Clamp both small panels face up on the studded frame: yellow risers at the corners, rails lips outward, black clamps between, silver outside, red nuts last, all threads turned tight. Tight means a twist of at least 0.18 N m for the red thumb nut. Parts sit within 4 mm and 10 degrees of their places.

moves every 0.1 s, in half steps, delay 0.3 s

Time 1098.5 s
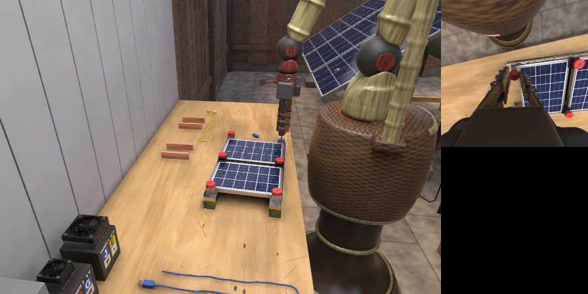C528 R555621505500600500471500404024e602459502

R501514502
R503510501
hold
hold
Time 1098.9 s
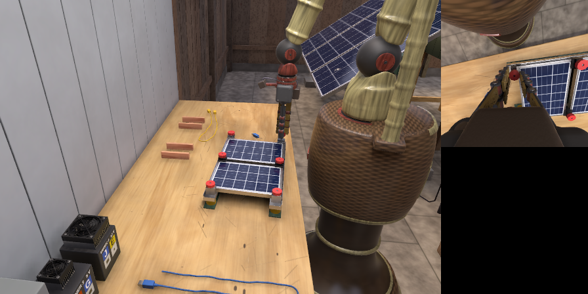C528 R554623505501600500471500404024e599460503

hold
R501500502
R501504502500506500500
R501502502500530500500
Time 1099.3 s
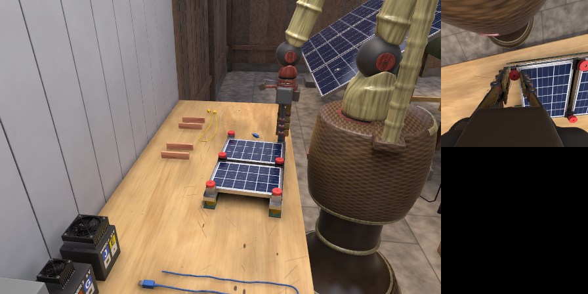C528 R554625505500600500471500404024e597461503

R501500502500558500500
R501500502500588500500
R501500502501610502500
R503500501501620502500
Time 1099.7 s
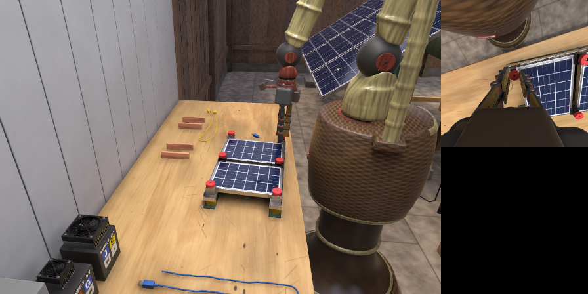C528 R555625505500600500457500409024e597461503

R503500501500620500500
R503500501500620500500
R503500501501622502500
R502500499501622502500
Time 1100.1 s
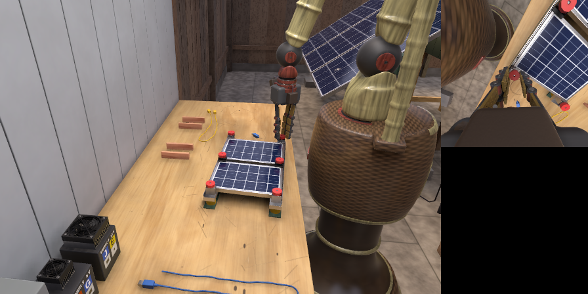C528 R555625506500600500406500467024e597461503

R502500499500620500500
R502500499500620500500
R502500499501622502500
R502500499501622502500
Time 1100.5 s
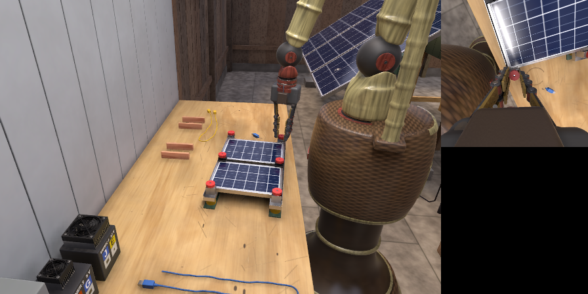C528 R555625506500600500414500552024e597461503

R500500500500620500500
R500500500501620502500
R500500500501622502500
R500500500501622502500
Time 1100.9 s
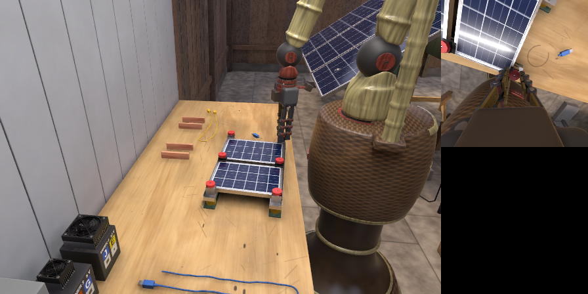C528 R555625506500600500486500599024e597461503

R500502500501620502500
R500502500501620502500
R500502500501622502500
R500502500501622502500
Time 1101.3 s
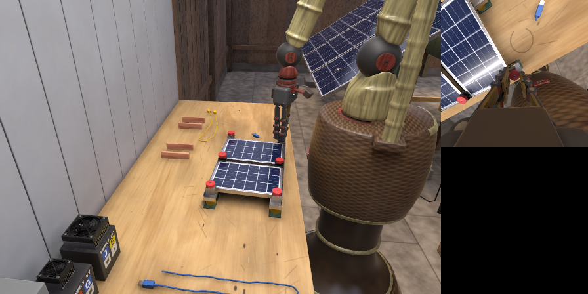C528 R555626505500600500575500566024e597461503

R500502500501620502500
R498502501500620500500
R498502501500622500500
R498502501501622502500
